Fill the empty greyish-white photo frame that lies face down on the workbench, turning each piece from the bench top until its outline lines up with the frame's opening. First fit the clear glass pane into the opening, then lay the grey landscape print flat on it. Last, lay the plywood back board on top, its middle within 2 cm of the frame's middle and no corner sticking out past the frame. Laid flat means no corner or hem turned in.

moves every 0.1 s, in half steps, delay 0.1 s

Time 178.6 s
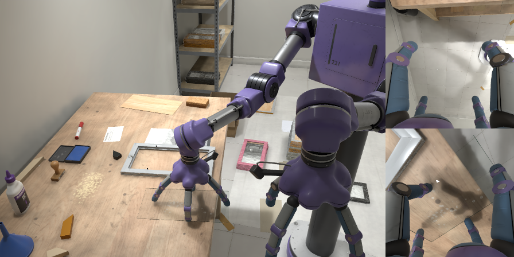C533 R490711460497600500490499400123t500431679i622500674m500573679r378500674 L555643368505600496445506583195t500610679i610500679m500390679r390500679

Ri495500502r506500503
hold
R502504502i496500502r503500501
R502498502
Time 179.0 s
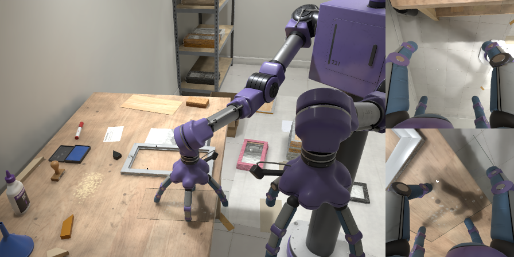C533 R490711460497600500490499400123t500431679i618500676m500574679r383500677 L555643368505600496445506583195t500610679i610500679m500390679r390500679

R500492502
R500484500
R500482498
R500490498
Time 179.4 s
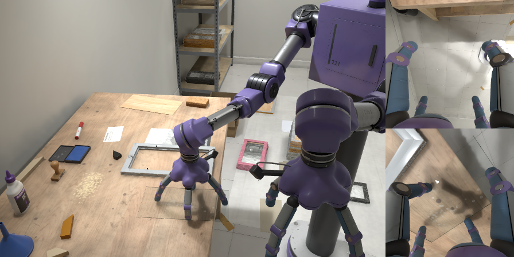C533 R490709461497600500490500400124t500430679i617500677m500574679r384500677 L555643368505600496445506583195t500610679i610500679m500390679r390500679

R500496500
hold
hold
R498492500
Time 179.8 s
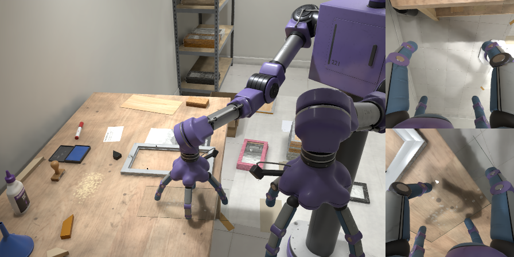C533 R490708461497600500490500400124t500430679i617500677m500574679r384500677 L555643368505600496445506583195t500610679i610500679m500390679r390500679

R498486500
R500476502
R500472508
R496466522
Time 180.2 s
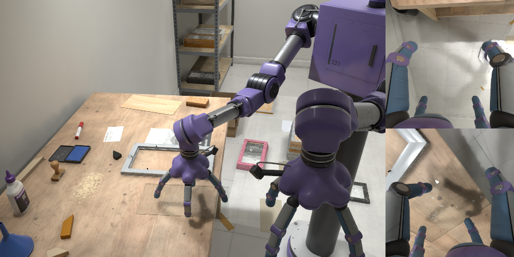C533 R490704461497600500490500400124t500430679i617500677m500574679r384500677 L555643368505600496445506583195t500610679i610500679m500390679r390500679

R493464539500502500500
R489474561
R485488579
R483496588500502500500
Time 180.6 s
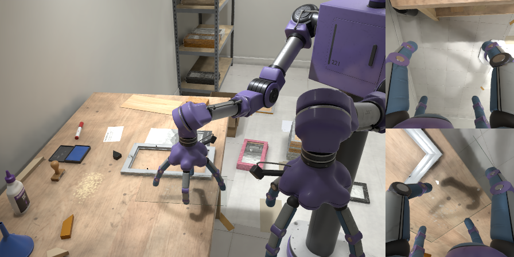C533 R488699473497600499489499401124t500430679i617500677m500574679r384500677 L555643368505600496445506583195t500610679i610500679m500390679r390500679

R485498593
R484500595502502498500
R482502596502502498500
R482502596502502498500
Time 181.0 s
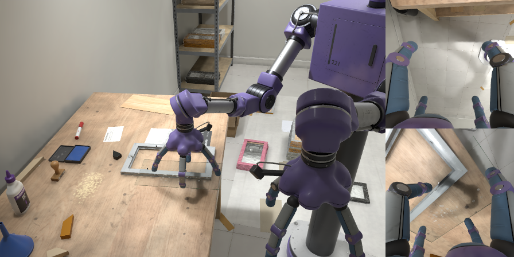C533 R485699492497600499488499401124t500430679i617500677m500574679r384500677 L555643368505600496445506583195t500610679i610500679m500390679r390500679

R482500594
R483502588502502498500
R485506581
R487510567500502500500
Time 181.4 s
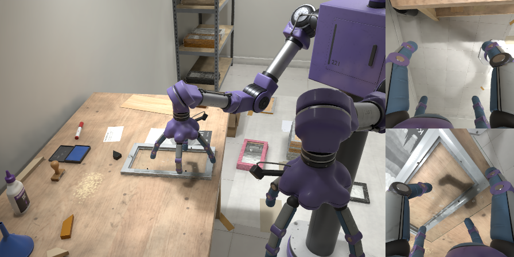C533 R482699511497600500487499401124t500430679i617500677m500574679r384500677 L555643368505600496445506583195t500610679i610500679m500390679r390500679

R490512555500502500500
R493512539
R495508528
hold
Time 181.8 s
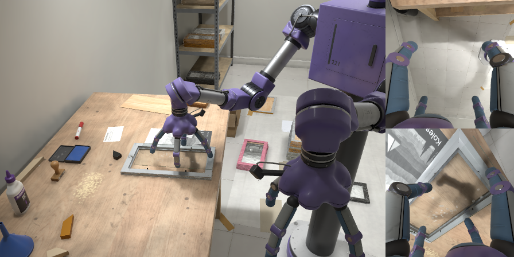C533 R481702520498600499486499401124t500430679i617500677m500574679r384500677 L555643368505600496445506583195t500610679i610500679m500390679r390500679

R499500506
hold
R500498500
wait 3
R484500501502500502500
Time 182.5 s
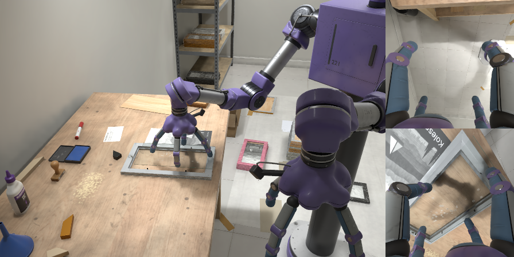C533 R481702520498600500486499401124t500430679i617500677m500574679r384500677 L555643368505600496445506583195t500610679i610500679m500390679r390500679

R469502502501500504500
R465504504501500506500
R473504503
R484502501
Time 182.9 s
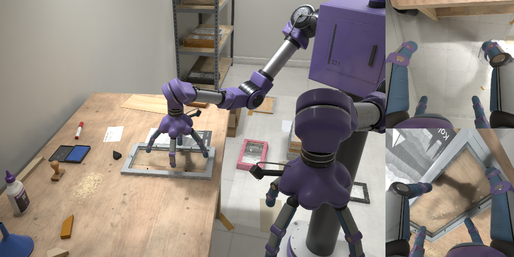C533 R475703521495600500486500401124t500430679i617500677m500574679r384500677 L555643368505600496445506583195t500610679i610500679m500390679r390500679

hold
hold
hold
R502502500500500502500
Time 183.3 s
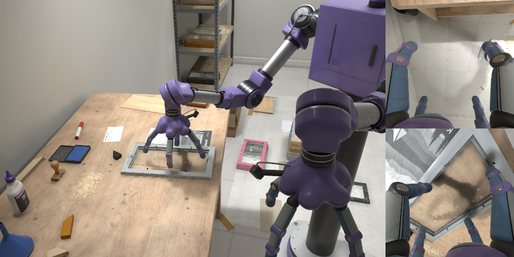C533 R474703521495600500486500401124t500430679i617500677m500574679r384500677 L555643368505600496445506583195t500610679i610500679m500390679r390500679

R502506500
R502508500
R500508498
R500510498
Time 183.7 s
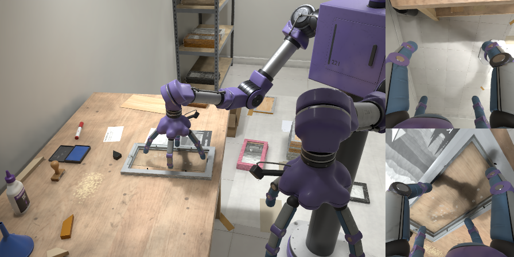C533 R474705521494600500486499401124t500430679i617500677m500574679r384500677 L555643368505600496445506583195t500610679i610500679m500390679r390500679

R500510500
R500508500
hold
hold
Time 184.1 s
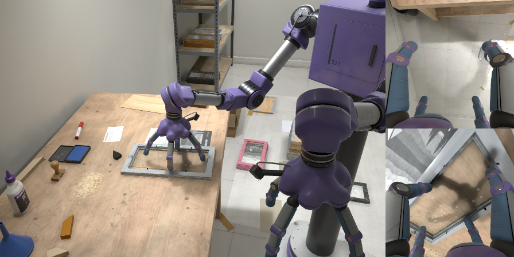C533 R474707521494600500486499401124t500430679i616500677m500574679r384500677 L555643368505600496445506583195t500610679i610500679m500390679r390500679

hold
R504498501
R506498499
R506498499
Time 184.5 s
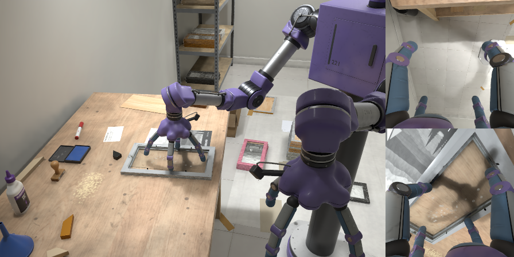C533 R474707521494600500486499401124t500430679i616500677m500574679r384500677 L555643368505600496445506583195t500610679i610500679m500390679r390500679

R504500499
R502500500500502498500
R500498500499502496500
R498498500499500496500
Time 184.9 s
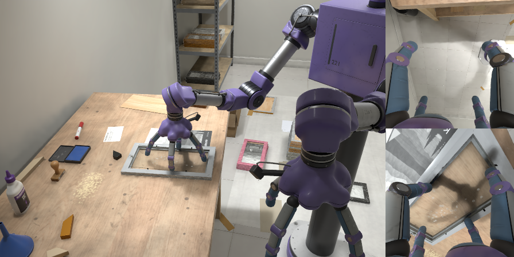C533 R475707521495600500485499401124t500430679i616500677m500574679r384500677 L555643368505600496445506583195t500610679i610500679m500390679r390500679

R498498502499500496500
hold
hold
hold
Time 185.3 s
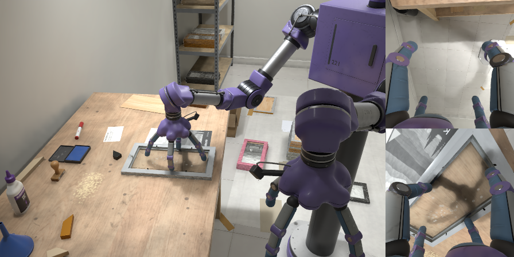C533 R475707521497600499485499401124t500430679i616500677m500574679r384500677 L555643368505600496445506583195t500610679i610500679m500390679r390500679

R498500500t500518497i502500498m500472496r497500499
Rt500504499i511500494m500488499r486500493
Rt500489500i524500485m500506500r483500491
Rt500484500i519500489m500513500r480500487
Rt500483500i516500489m500516500r484500489
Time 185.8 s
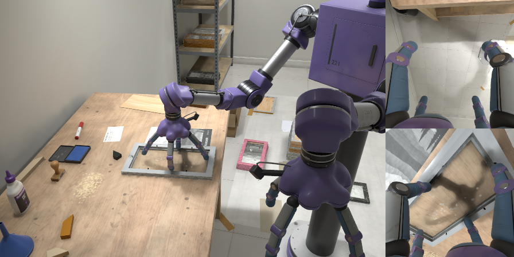C533 R475706521497600499485499401135t500422680i635500666m500577679r367500668 L555643368505600496445506583195t500610679i610500679m500390679r390500679

Rt500486499i511500491r487500489
Rt500491498m500503499
hold
Rt500501500
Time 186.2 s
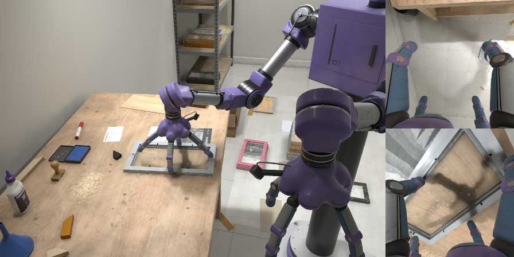C533 R475707521497600499485499401159t500408678i646500658m500587679r355500658 L555643368505600496445506583195t500610679i610500679m500390679r390500679

Rt500504501r499500500
Rt500504501
hold
Rt500502500
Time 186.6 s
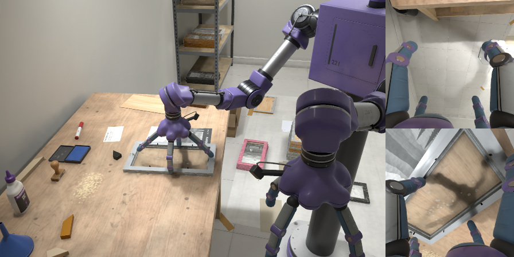C533 R475707521497600499485499401155t500412679i646500657m500586678r354500657 L555643368505600496445506583195t500610679i610500679m500390679r390500679

Rt500495500m500506500
R500494500t500482500m500518501
R496488499t500478500m500522500
R487490502500500498500t500484500
R479500504501500496500t500495500
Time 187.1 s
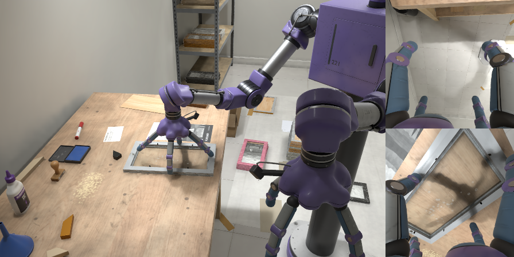C533 R474705521497600499485499401194t500393679i646500657m500606679r354500658 L555643368505600496445506583195t500610679i610500679m500390679r390500679

R477506504501500496500t500499500
R479504502499500496500
R487502502
hold
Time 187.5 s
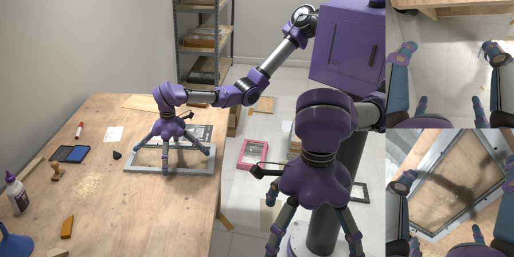C533 R470706522501600500485500401195t500390679i646500657m500610678r354500658 L555643368505600496445506583195t500610679i610500679m500390679r390500679

hold
hold
hold
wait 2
R500510500
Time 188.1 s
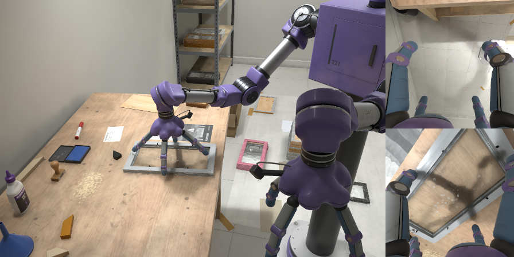C533 R469706522501600499485499401195t500390679i646500657m500610678r354500658 L555643368505600496445506583195t500610679i610500679m500390679r390500679

R500520500
R500524500
R500524500t500501500
R502524500
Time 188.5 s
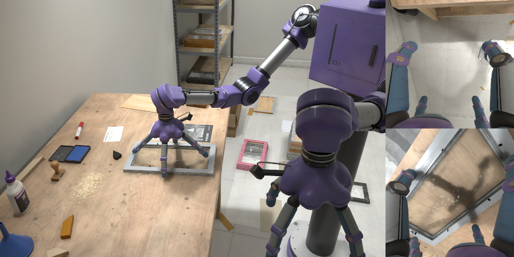C533 R469708521501600502485502401195t500388678i646500657m500610678r354500658 L555643368505600496445506583195t500610679i610500679m500390679r390500679

R502520502t500503501
Rt500504502
Rt500505502 L500500500
hold
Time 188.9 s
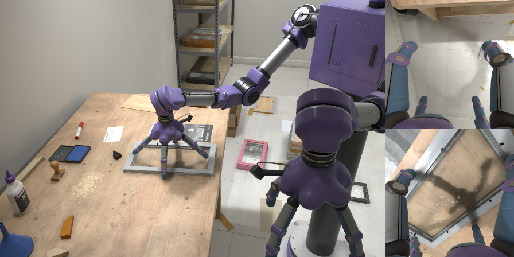C533 R469709521501600504485504401195t500388678i646500657m500610678r354500658 L555643368505600496445506583195t500610679i610500679m500390679r390500679

Rt500505502
Rt500506502i499500501m500496501
Rt500509503i497500503m500490503r502500502
Rt500513504i494500505m500484504r506500505
Rt500515504i492500506m500483504r510500508
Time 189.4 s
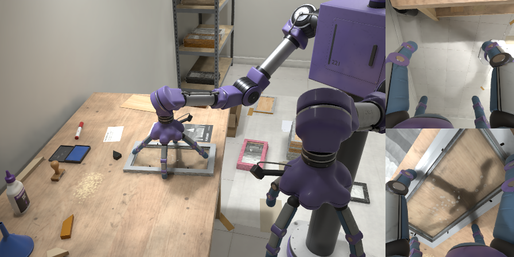C533 R469709522501600504485504401195t500389678i644500659m500603680r355500659 L555643368505600496445506583195t500610679i610500679m500390679r390500679

R501514496t500504501i503500498m500506498r498500498 L498500500
R498514487
R495514473t500504501m500513496
R489512459t500508503m500505498
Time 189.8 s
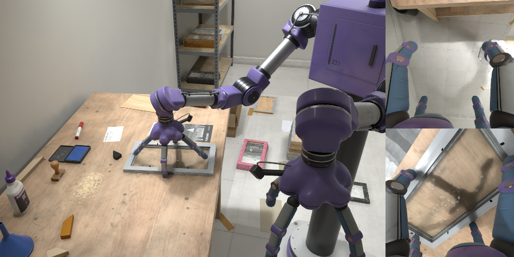C533 R469709521501600504485504401195t500386676i646500658m500604680r356500659 L555643368505600496445506583195t500610679i610500679m500390679r390500679

R486510446489498502500t500512504
R485510438t500515505
R485510436t500517506
R485510436t500518506
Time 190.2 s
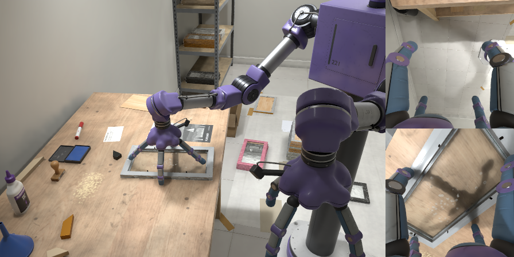C533 R466709510501600504486504401195t500385675i645500659m500607679r355500658 L555643368505600496445506583195t500610679i610500679m500390679r390500679

R485510436t500518506
R486512434t500518506
R487512441t500518505
R488514453t500518505
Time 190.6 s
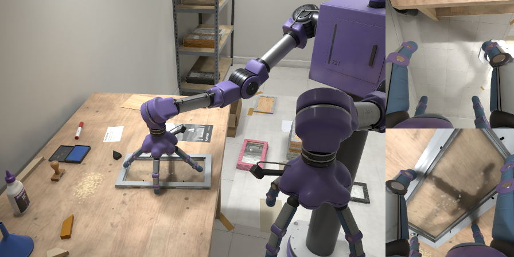C533 R463709498501600504486504401195t500390678i645500659m500607679r355500658 L555643368505600496445506583195t500610679i610500679m500390679r390500679

R491514470t500517505
R495514481t500516505
hold
R498516491488498500500
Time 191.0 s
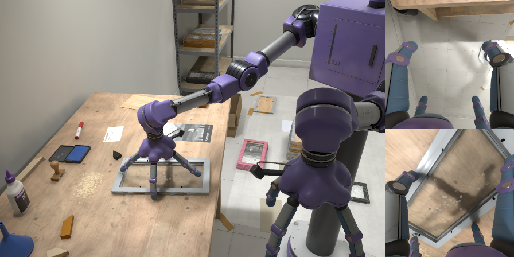C533 R462709494500600504486504401194t500394679i645500659m500607679r355500658 L555643368505600496445506583195t500610679i610500679m500390679r390500679

Rt500515504
hold
Rt500511504m500503500
hold
Rt500510504
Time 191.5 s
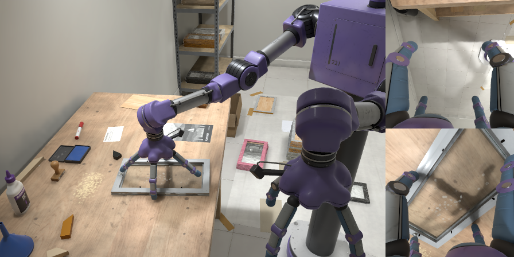C533 R462709494501600504486504401195t500393680i645500659m500609678r355500658 L555643368505600496445506583195t500610679i610500679m500390679r390500679

Rt500510504
hold
Rt500510503
Rt500509502
hold
Rt500508502
hold
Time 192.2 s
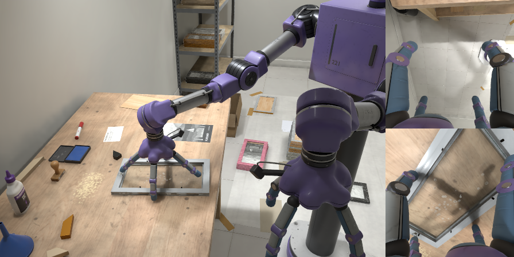C533 R462709493501600504486504401195t500392679i645500659m500610679r355500658 L555643368505600496445506583195t500610679i610500679m500390679r390500679

R496510497t500508503
R496500497t500508503
R498484500490502500500
R501468506492506500500t500506502
R506462521494514501500t500501500
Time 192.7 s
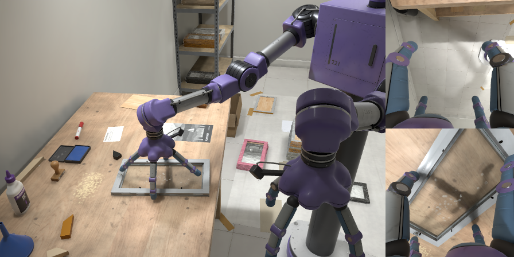C533 R462706493501600501485502401192t500398682i645500659m500610679r355500658 L555643368505600496445506583195t500610679i610500679m500390679r390500679

R513470539496524501500t500493498
R517482552498532500500t500492497
R518488558500536498500
R517492560500538498500
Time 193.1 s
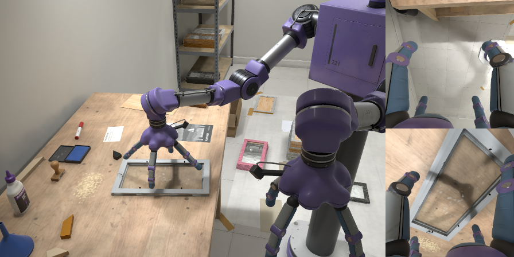C533 R464700502500600499467499405195t500392680i645500659m500610679r355500658 L555643368505600496445506583195t500610679i610500679m500390679r390500679

R519496561500538498500
R519500561500538498500
R519502561500538498500
R519502561500538498500
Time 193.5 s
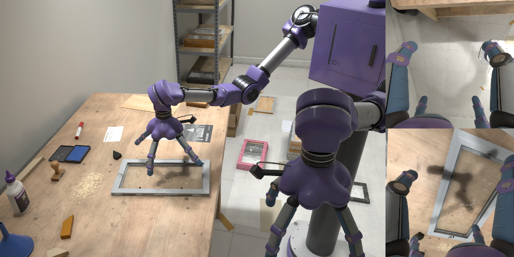C533 R469699514499600499443499418195t500391679i645500659m500610679r355500658 L555643368505600496445506583195t500610679i610500679m500390679r390500679

R517500560502536498500
R518500558500536498500
R520500559500538500500
R519502561498538502500
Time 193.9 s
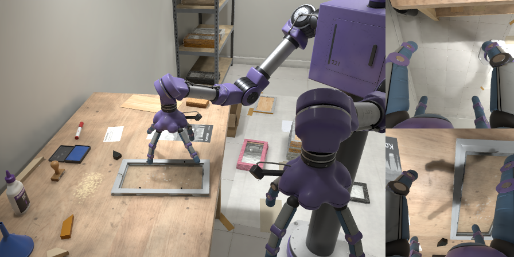C533 R473699526499600499423498436195t500391679i645500659m500610679r355500658 L555643368505600496445506583195t500610679i610500679m500390679r390500679

R520502559498538502500
R517500560498536502500
R518500558498536502500
R520500559498536502500
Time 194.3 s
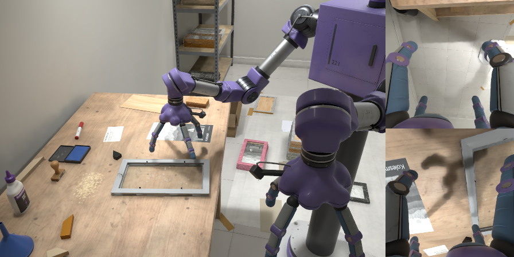C533 R477699538496600497409495459195t500391679i645500659m500610679r355500658 L555643368505600496445506583195t500610679i610500679m500390679r390500679

R520502559498536500500
R518502558500536498500
R518504558501538496500
R518506558501538494500
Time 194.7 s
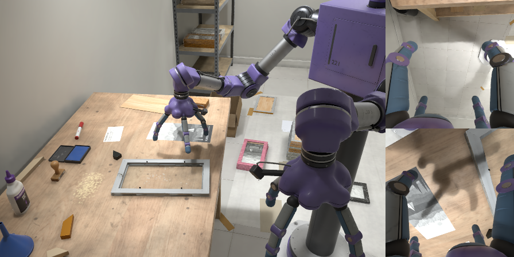C533 R481700551494600498401494485195t500391679i645500659m500610679r355500658 L555643368505600496445506583195t500610679i610500679m500390679r390500679

R518508558502536490500
R517510552502530490500
R513508541501524494500
R507506526500516498500
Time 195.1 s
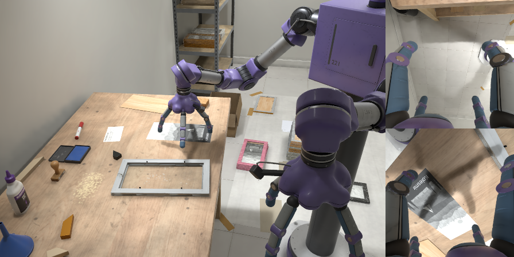C533 R485701562499600500401499510195t500391679i645500659m500610679r355500658 L555643368505600496445506583195t500610679i610500679m500390679r390500679

hold
hold
hold
hold
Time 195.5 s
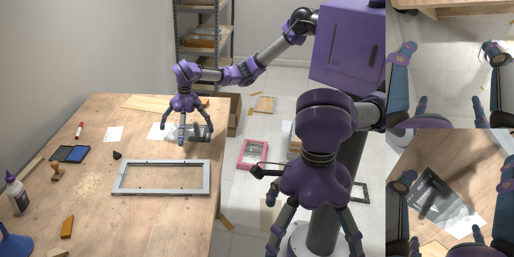C533 R486702564500600500401500515195t500391679i645500659m500610679r355500658 L555643368505600496445506583195t500610679i610500679m500390679r390500679

hold
R504502521
R508504544
R509510559
R508516554 L500500500
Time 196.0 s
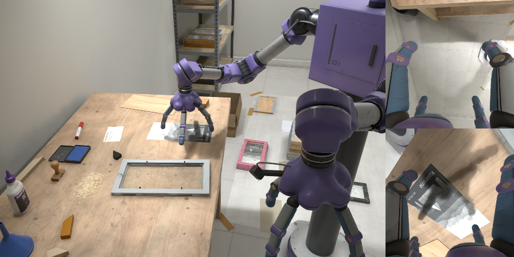C533 R487703570499600500401499515195t500391679i645500659m500610679r355500658 L555643368505600496445506583195t500610679i610500679m500390679r390500679

R505530538
R503542517
R502540502
R500528500500502500500
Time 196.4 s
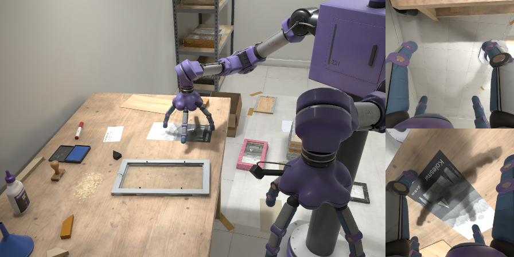C533 R488709576500600500401500515195t500391679i645500659m500610679r355500658 L555643368505600496445506583195t500610679i610500679m500390679r390500679

R500512500
L500500500
hold
hold
Rt500506500m500494500
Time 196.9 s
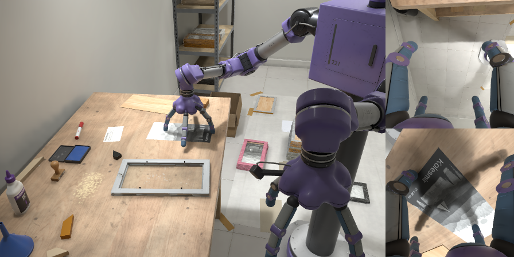C533 R488711576500600500401500515195t500390679i645500659m500610679r355500658 L555643368505600496445506583195t500610679i610500679m500390679r390500679

R500502500
Rt500506501m500494501
Rt500505501m500493501
Rm500493501
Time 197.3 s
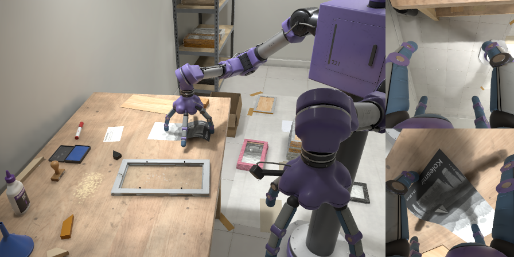C533 R488711576500600500401500515192t500394678i645500659m500606678r355500658 L555643368505600496445506583195t500610679i610500679m500390679r390500679

hold
Rt500504500m500494500
Rt500504500m500494500
Rt500504500m500494500
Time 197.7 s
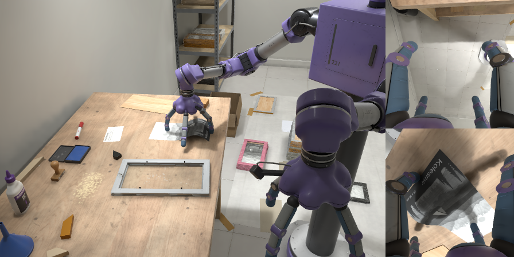C533 R488711576500600500401500516183t500397678i645500659m500600678r355500658 L555643368505600496445506583195t500610679i610500679m500390679r390500679

Rt500505501m500493501
Rm500493501
Rt500505501m500493501
R500502500t500505500m500493500
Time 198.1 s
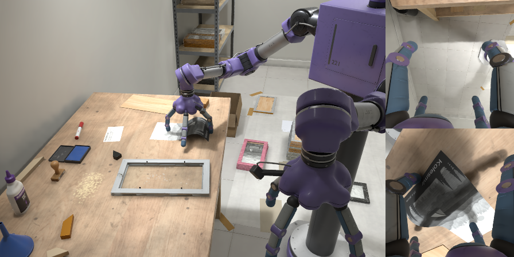C533 R488711576499600500401500516176t500400679i645500659m500595678r355500658 L555643368505600496445506583195t500610679i610500679m500390679r390500679

Rt500505500m500493500
Rt500505500m500493500
Rt500504501m500493501
Rt500505501m500492501
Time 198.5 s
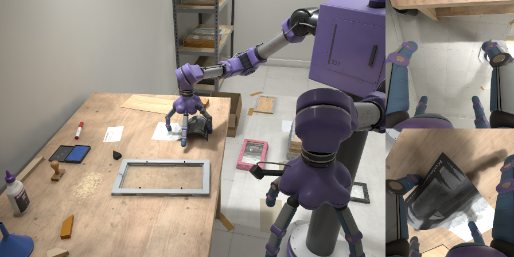C533 R488711576499600500401499516166t500404678i645500659m500590678r355500658 L555643368505600496445506583195t500610679i610500679m500390679r390500679

Rt500505500
R500502500t500506500m500493501
Rt500505500m500494500
Rt500505500m500494500
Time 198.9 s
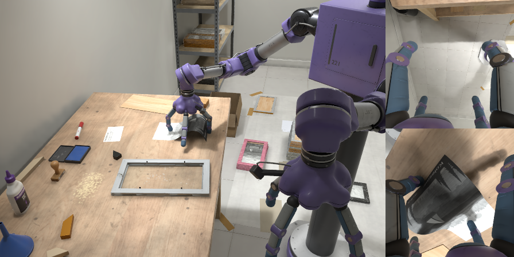C533 R488711576499600500401499516156t500409679i645500659m500585679r355500658 L555643368505600496445506583195t500610679i610500679m500390679r390500679

Rt500505500m500494500
Rt500505501m500494501
Rt500505501m500493501
Rt500505500
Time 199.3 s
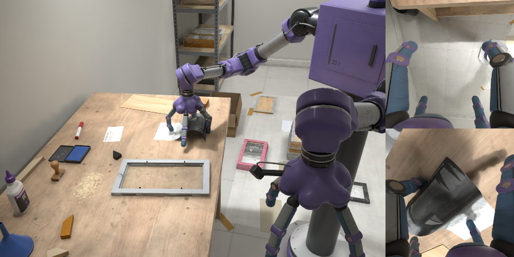C533 R488711576499600500401499516148t500413679i645500659m500581678r355500658 L555643368505600496445506583195t500610679i610500679m500390679r390500679

R500502500t500505500m500494500
Rt500505500
Rt500504500m500495500
Rt500505500m500495500
